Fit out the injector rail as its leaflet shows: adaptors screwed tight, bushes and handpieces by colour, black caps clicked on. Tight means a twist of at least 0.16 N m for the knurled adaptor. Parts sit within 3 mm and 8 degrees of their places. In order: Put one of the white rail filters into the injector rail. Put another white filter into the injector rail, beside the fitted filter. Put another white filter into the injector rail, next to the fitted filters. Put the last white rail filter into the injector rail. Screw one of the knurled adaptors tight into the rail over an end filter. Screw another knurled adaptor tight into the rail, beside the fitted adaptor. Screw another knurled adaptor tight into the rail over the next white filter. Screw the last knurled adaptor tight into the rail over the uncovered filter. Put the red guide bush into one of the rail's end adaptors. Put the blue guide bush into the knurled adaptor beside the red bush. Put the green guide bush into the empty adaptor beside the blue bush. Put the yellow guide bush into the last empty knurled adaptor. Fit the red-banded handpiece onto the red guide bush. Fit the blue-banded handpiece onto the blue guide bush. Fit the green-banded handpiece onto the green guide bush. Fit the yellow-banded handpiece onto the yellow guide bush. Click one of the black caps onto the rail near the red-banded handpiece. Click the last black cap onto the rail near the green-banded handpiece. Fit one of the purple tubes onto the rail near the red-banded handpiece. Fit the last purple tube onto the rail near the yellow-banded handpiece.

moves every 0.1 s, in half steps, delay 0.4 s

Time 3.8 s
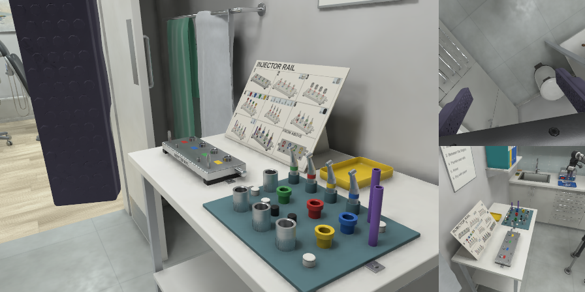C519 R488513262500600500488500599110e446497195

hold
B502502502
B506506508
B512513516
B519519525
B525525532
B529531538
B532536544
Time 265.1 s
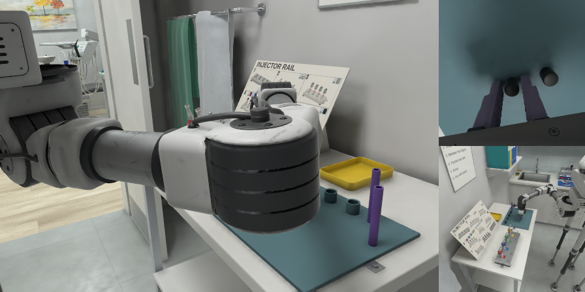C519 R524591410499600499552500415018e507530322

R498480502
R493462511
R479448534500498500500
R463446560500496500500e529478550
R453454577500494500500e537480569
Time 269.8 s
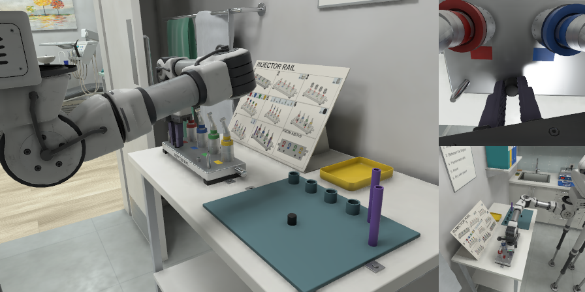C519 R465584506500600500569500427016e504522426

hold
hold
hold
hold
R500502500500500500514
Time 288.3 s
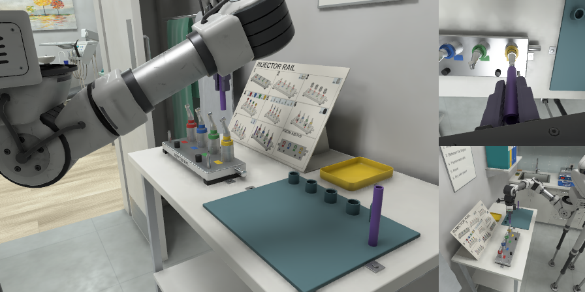C519 R499538475500600498569499428014e514499387

R425508581
R425516579
R429528577
R433540575
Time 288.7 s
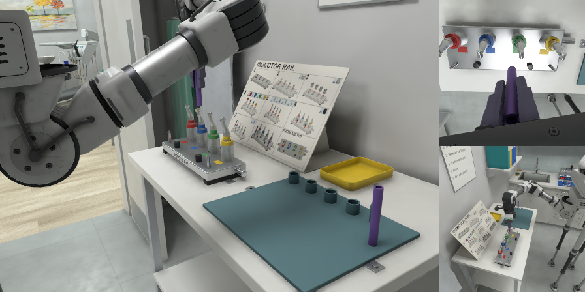C519 R483538492500600498569499428014e507497406

R440558566
R449572555
R469576535
R484568518
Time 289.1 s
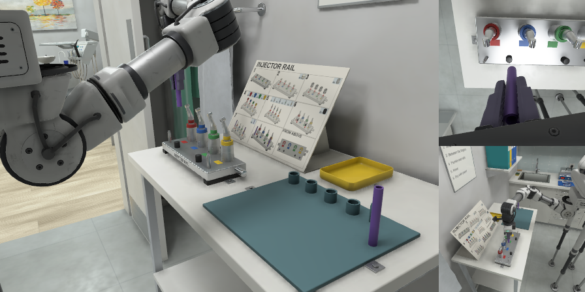C519 R467542509500600498569499428014e497499424

R495546507
R498526500
R500510500
hold
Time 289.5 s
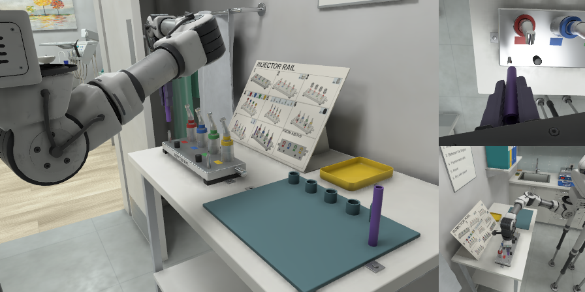C519 R458557519500600498569499428014e489506436

hold
hold
R500502500
R500506498
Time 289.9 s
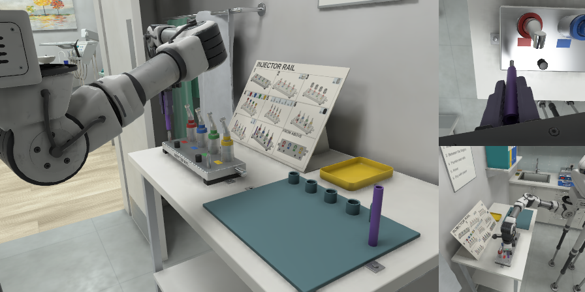C519 R457562520500600499569499428014e490509437

R500508498
R500510500
R500512500
R500512500
R500512500
R500512500
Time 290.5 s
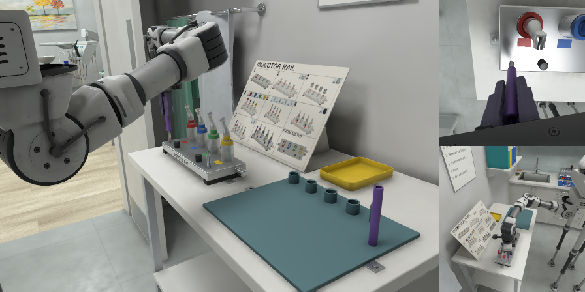C519 R457563519500600499569499428014e491509437

R500512500
R500510500
R500510500
R500510500
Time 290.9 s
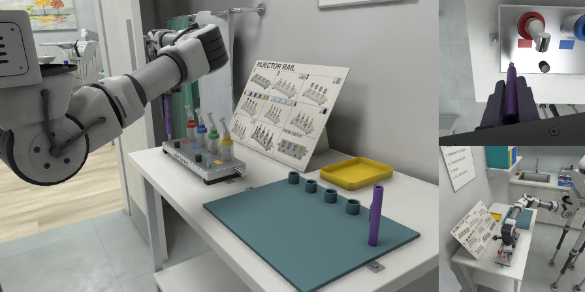C519 R457566519500600499569499428014e491510437

R500512500
R500512500
R502512500
R502510500
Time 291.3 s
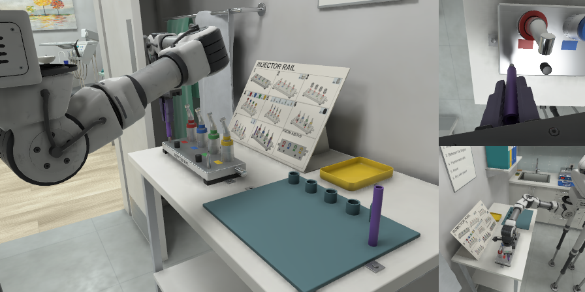C519 R457568519500600499569499428014e491512437

R500512500
R500512500
R500512500
R500510500
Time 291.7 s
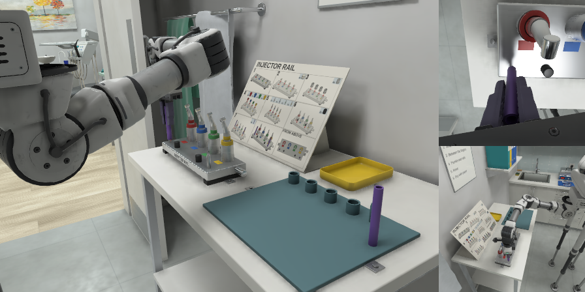C519 R457571519500600499569499428014e492513437

hold
hold
R500504500500500500514
hold
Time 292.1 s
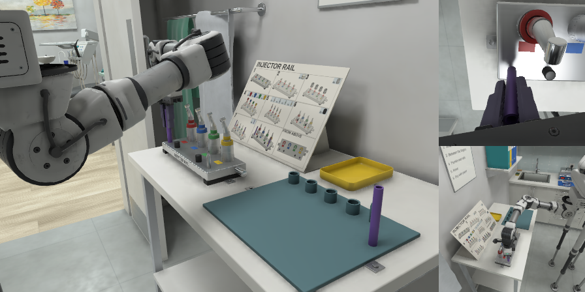C519 R457573519500600499569499428014e492514437

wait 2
R500502500
hold
R500494498
R500478500
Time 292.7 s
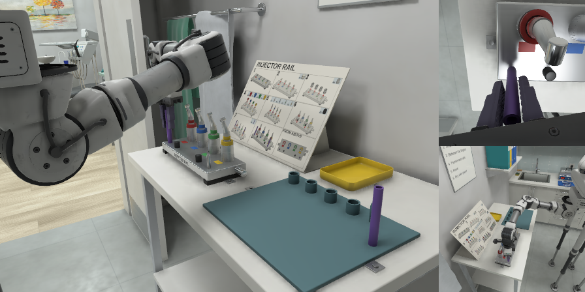C519 R457574519500600499569499428026e492514437

R500454500
R500426500
R500410498
R507416489
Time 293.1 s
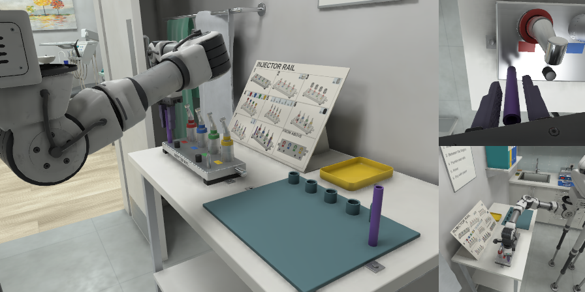C519 R457573519500600499569499428028e492514437

R518434476
R542458450
R557478426500502500500
R566494414e566494414
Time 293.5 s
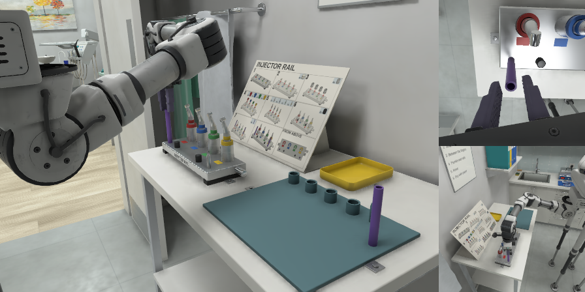C519 R457557519500600499569500428028e490508436

R566502412
R566506412
R568504409500502500500
R568504409
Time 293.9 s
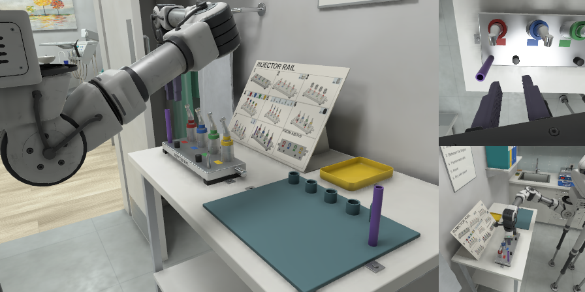C519 R467549507500600499568500427028e497502426

R568504411
R566504412
R566504412498502500500
R566504412
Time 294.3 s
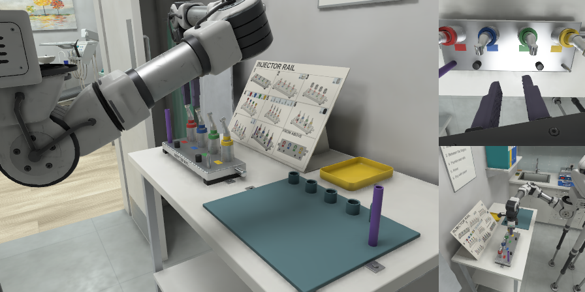C519 R481550488500600500568500426028e509501406

R568504411
R568504411498502502500e509522405
R566504412
R566504412
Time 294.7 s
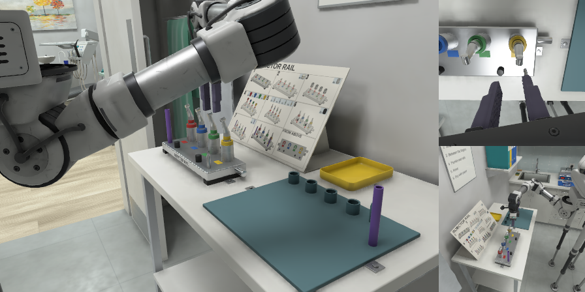C519 R495550469500600500567500426028e515502385

R568504411
R568504411500502498500
R568504411
R566502412
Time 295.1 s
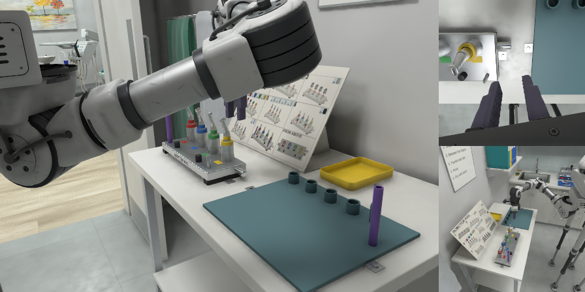C519 R509551450499600500566500425028e517506364

R566504412498502500500
R568504411
R568504411
R566504412500502500500e467494445
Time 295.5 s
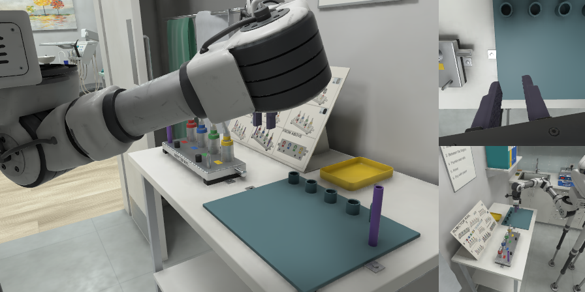C519 R524552431500600500566500425028e514509345

R566504412e465488449
R568502411
R568504411
R566512412500502500500
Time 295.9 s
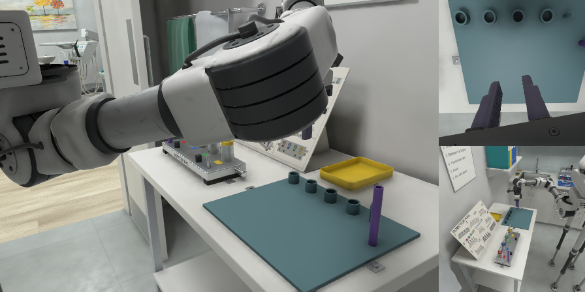C519 R538553412499600500565500424028e509513331

R562520416
R550532435498502498500
R534540457
R518534478
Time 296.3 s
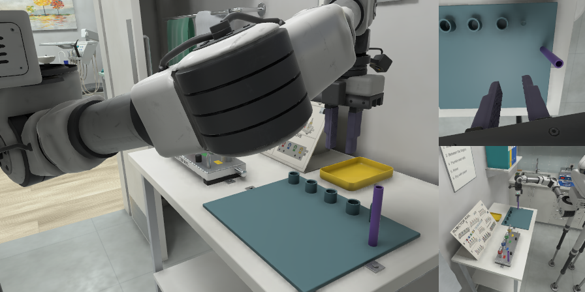C519 R552554393499600500565501424028e503513322

R505522491
R500510498
hold
hold
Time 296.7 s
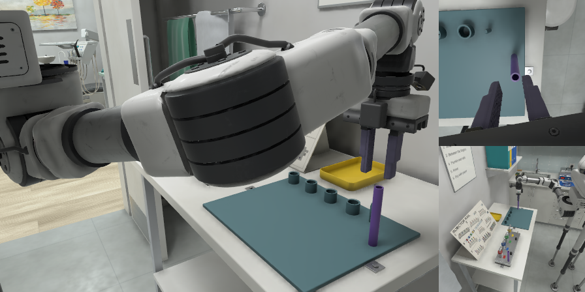C519 R562561381499600500564500423028e501517317

hold
R500520502
R500542502
R500562500
R500568500
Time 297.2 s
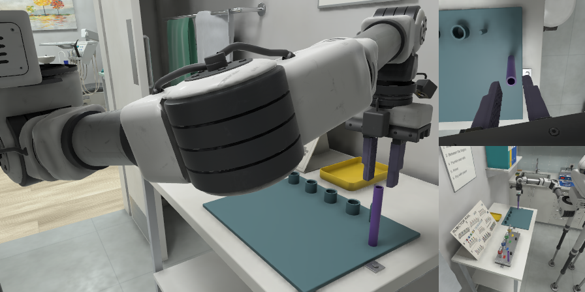C519 R562563380499600499564500423028e501518316

R500560500
R500542500
R500522500
hold
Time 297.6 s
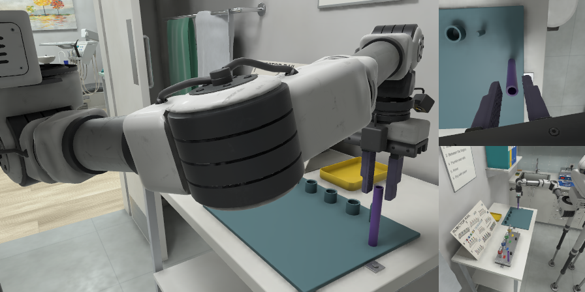C519 R562570380499600499564500423028e501522316

hold
R500500500500500500482
hold
hold
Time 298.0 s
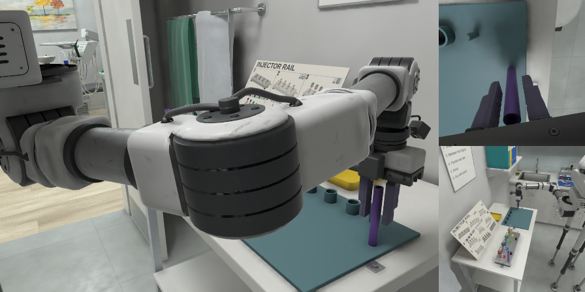C519 R562580380499600499564500423028e501527315

hold
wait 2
R500496500
R500482500500500500494
R500464500500500500504
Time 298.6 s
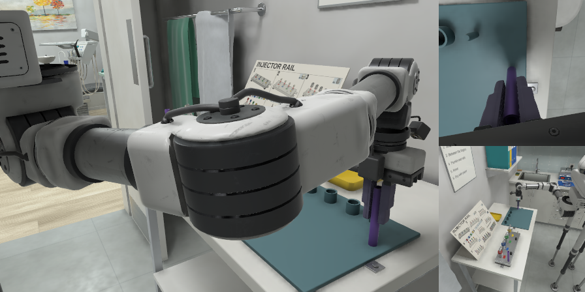C519 R562580380499600499564500423014e501527315

R500450500
R496446504
R480444524
R460446544
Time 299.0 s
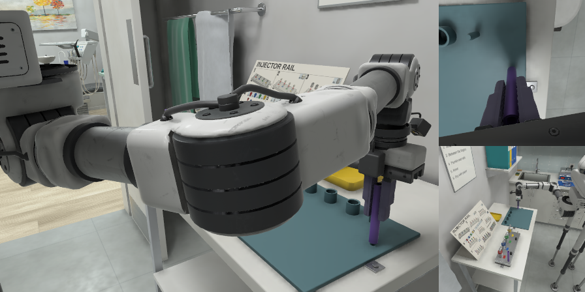C519 R562578380500600499564500423014e501526315

R442458564
R431476575e512488519
R427486581
R427492581
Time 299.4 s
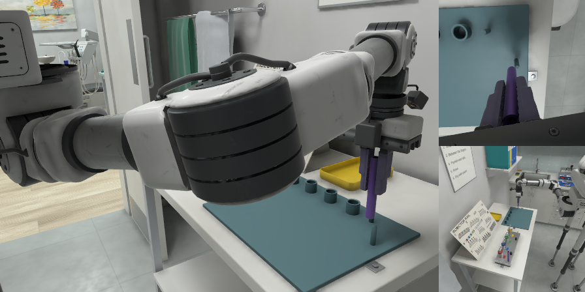C519 R559566384500600499564500423014e501520316

R425494583
R425494581
R427494581
R427494581
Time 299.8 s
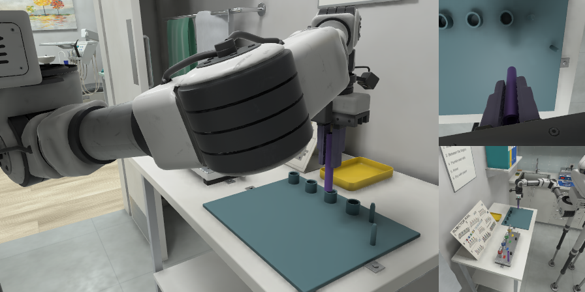C519 R545561399500600499564499423014e503516320

R425494581
R427492581
R425492581
R427494581
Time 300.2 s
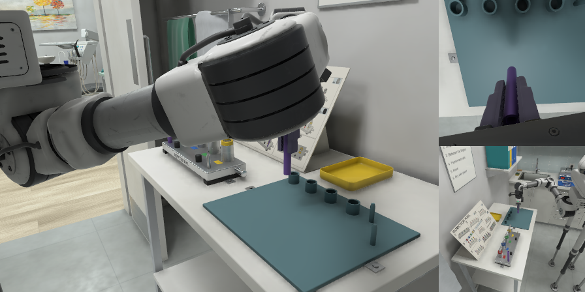C519 R529560417500600499564499423014e508512329

R425494581
R427494581
R427494581e520508590
R429498579e521524594
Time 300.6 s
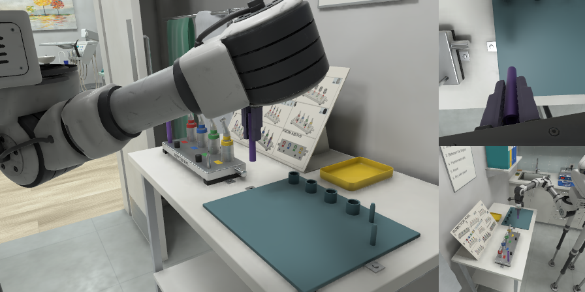C519 R513558434500600499564499423014e513507343

R440512566e514520581
R456522548e505508558
R476522526502500500500
R491516511
